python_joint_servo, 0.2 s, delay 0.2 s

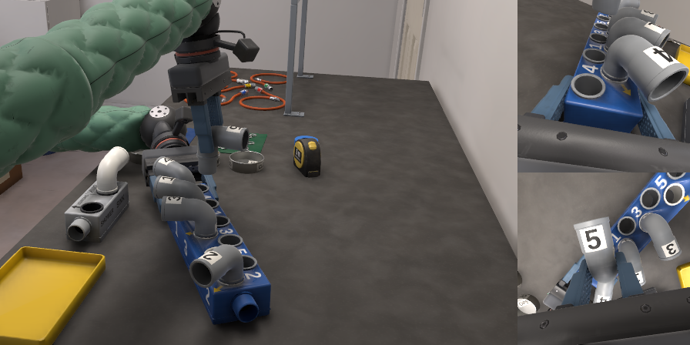R joints 115 67 -104 93 -91 98 -89, 779 -590 155, 7 -15 -99, -92 -39 0, 30. L joints 74 -19 -68 40 130 -67 102, 786 -529 31, -46 -84 -28, -88 48 0, 75. Torso joints 451. Camera 189 -1194 461, 70 60 -39, 66 -75 4
right.servo_j([1.998, 1.177, -1.812, 1.626, -1.581, 1.712, -1.560])
right.gripper.move(0.030)
left.servo_j([1.297, -0.323, -1.195, 0.698, 2.272, -1.168, 1.778])
left.gripper.move(0.075)
torso.move(0.451)

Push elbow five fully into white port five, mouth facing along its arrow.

right.servo_j([2.043, 1.201, -1.841, 1.593, -1.542, 1.841, -0.870])
right.gripper.move(0.000)
left.servo_j([1.294, -0.324, -1.196, 0.694, 2.271, -1.169, 1.774])
left.gripper.move(0.065)
